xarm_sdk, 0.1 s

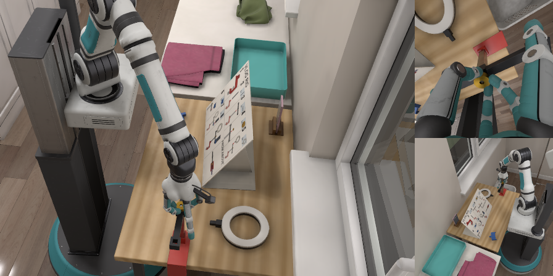R 356 -377 996, 1 0 -100, -100 -3 -1, 19, tips 0 -17 145, 95 -31 143, 13 9 144, -3 20 146, -95 -31 143. Base. Camera 406 -1100 2045, 1 69 -72, 100 3 4
arm.set_servo_cartesian([355.8, -377.0, 995.8, -179.7, 0.0, -88.2])
arm.set_gripper_position(103)
arm.move_thumb(0.0, -16.9, 145.4)
arm.move_index(95.0, -30.9, 142.7)
arm.move_middle(12.5, 8.9, 143.9)
arm.move_ring(-3.4, 20.1, 145.8)
arm.move_little(-94.5, -30.8, 143.4)
base.move(0.0, 0.0, 0.0)

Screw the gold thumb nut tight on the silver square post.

arm.set_servo_cartesian([355.0, -375.2, 996.7, -179.9, 0.2, -88.4])
arm.set_gripper_position(12)
arm.move_thumb(2.0, 9.6, 126.6)
arm.move_index(93.1, -30.0, 143.2)
arm.move_middle(-6.6, 2.4, 132.8)
arm.move_ring(-3.1, -13.2, 127.6)
arm.move_little(-99.1, -32.4, 139.9)
base.move(0.1, 0.1, 0.0)
